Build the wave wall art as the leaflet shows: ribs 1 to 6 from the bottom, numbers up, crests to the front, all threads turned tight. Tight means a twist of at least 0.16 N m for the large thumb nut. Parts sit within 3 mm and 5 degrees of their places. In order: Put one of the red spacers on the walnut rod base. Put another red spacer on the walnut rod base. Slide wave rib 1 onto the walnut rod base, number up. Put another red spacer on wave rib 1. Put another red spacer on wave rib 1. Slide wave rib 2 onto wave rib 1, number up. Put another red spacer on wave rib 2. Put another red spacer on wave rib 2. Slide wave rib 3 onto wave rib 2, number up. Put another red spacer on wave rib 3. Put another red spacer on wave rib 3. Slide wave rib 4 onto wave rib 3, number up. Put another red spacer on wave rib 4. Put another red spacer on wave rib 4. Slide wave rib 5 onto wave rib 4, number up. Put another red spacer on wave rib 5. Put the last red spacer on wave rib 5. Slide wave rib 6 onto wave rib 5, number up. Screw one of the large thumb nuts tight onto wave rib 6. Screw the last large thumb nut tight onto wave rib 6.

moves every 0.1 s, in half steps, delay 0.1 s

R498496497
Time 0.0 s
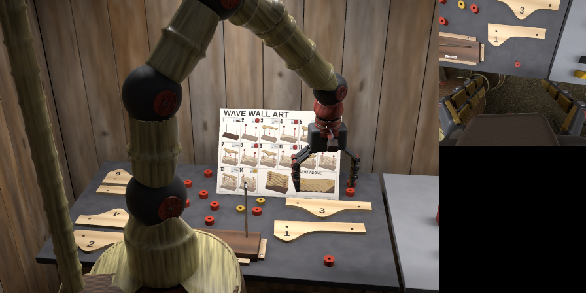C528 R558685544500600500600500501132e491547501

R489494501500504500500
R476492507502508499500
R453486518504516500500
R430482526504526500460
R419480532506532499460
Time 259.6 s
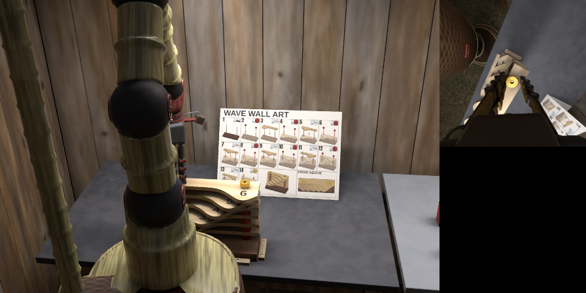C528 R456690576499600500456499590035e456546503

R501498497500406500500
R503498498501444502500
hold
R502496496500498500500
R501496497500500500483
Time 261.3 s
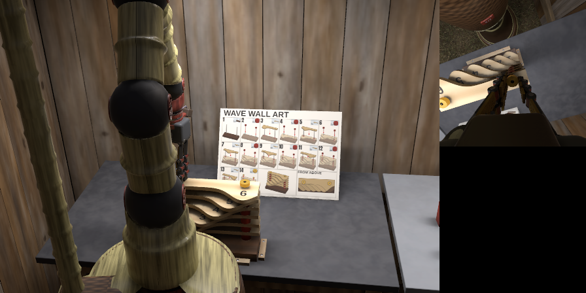C528 R456690576499600500410499544026e456546504

hold
R502498499500516500500
R502498499500538500500
R501498497500568500500
R499498498500596500500
R499498498499608498500
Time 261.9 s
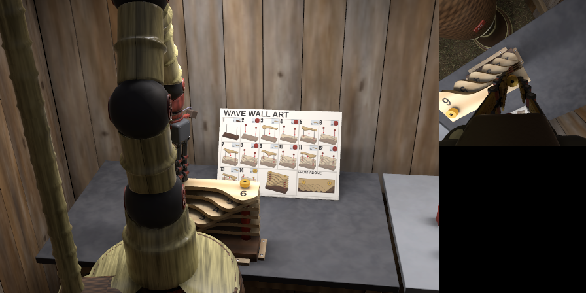C528 R456690576499600500426499567026e456546503

R499498498499610498500
R499498498498612501500
R499498498498612501500
R499498498498612501500
R497498499498612501500
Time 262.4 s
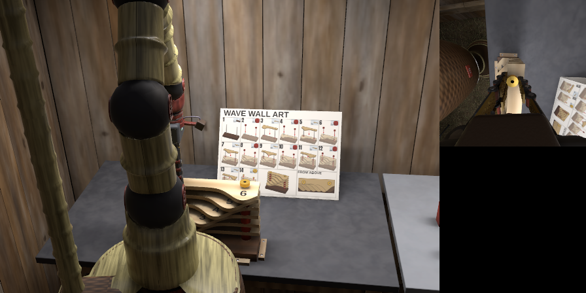C528 R457690576499600501530499595026e456546503

R497498499498612501500
R498498501498610501500
R498498501498610501500
R498498501498612501500
R497498499498612501500
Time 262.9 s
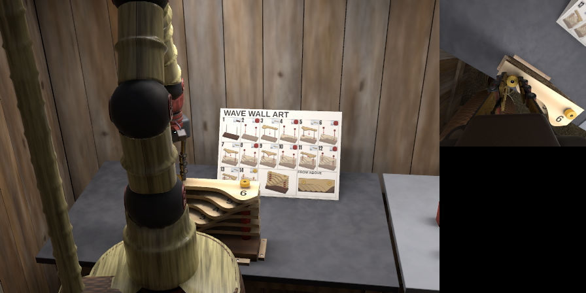C528 R457690576500600500594500533026e456546504

R497498499501612502500
R497498499501612502500
R498498501500612500500
R498498501500612500500
R500498500501612502500
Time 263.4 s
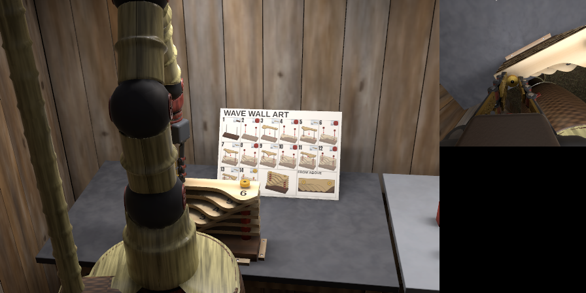C528 R457691576500600500576500435026e456546504

R500498500501612502500
R500498500500610500500
R500498500500610500500
R500498500500612500500
R502498499500612500500
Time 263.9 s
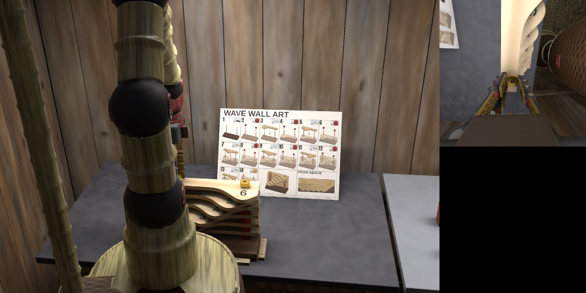C528 R456691576500600500473500404026e456546504

R502498499500610500500
R502498499498608501500
R502498499498596501510
R502498499498558501509
R502498499500522500500
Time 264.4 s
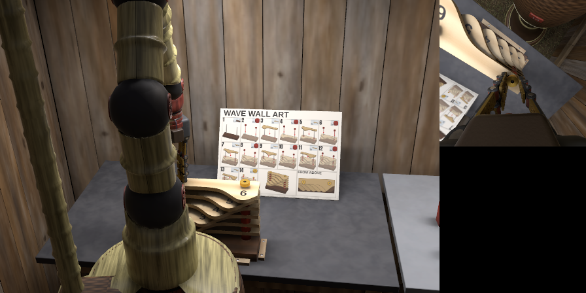C528 R456691576500600500406500466026e456546504

hold
hold
hold
R502496496501496502500
R502496496501482502500
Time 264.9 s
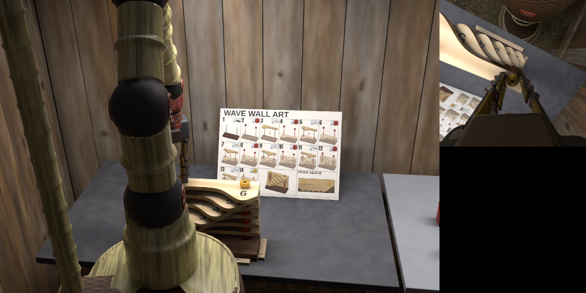C528 R456691576500600500405500470035e456546504

R501496497500464500500
R501498497500432500500
R502498499500404500500
R502498499500392500500
R502496499501390502500
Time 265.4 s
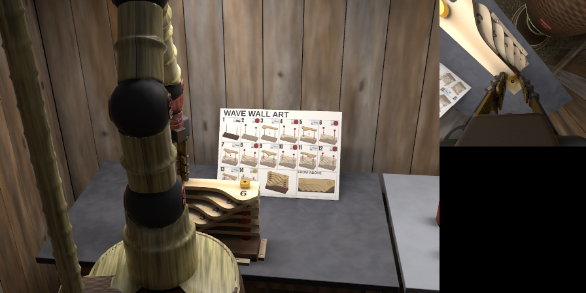C528 R456691576500600500438500422035e456546504

R502496496501390502500
R502498496501390502500
R502498496503388501500
R502498499503388501500
R502496499500390500500
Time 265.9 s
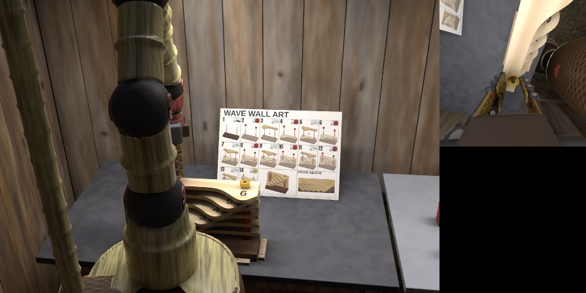C528 R456691576499600500526500403035e456546504

R502496499500390500500
R502496499503390501500
R502498496503390501500
R502498496500390500500
R502498499500388500500
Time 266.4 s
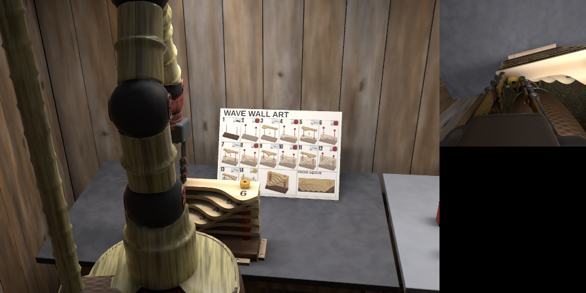C528 R456691576499600501596501473035e456546503

R502496499502388499500
R502496499503390501500
R502496496501390502500
R503498498500390500500
R502498499502390499500
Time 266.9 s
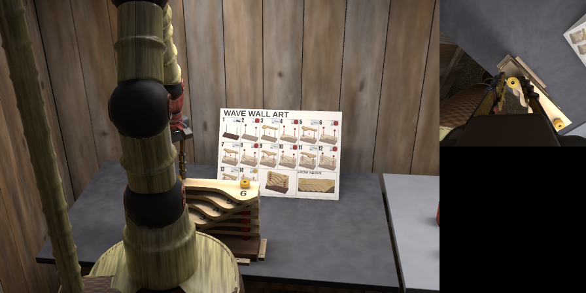C528 R456691576499600500572501570035e456546504

R501498497503388501500
R501498497501388502500
R501496497500390500500
R502496499502390499500
R502498499503390501500
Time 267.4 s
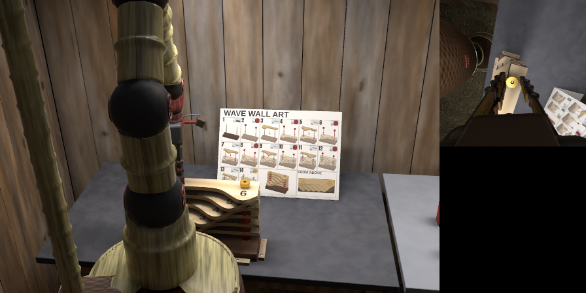C528 R456691576499600500466500594035e456546504

R502498496501396502500
R502496496500408500500
R502496499500444500500
R502498499500480500500
hold
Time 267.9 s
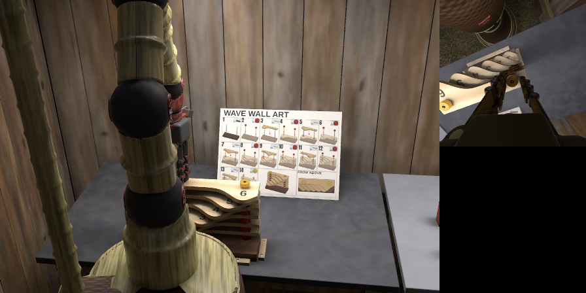C528 R456691576499600500412500547035e456546504

R502498496501500502483
hold
hold
R502496499
hold
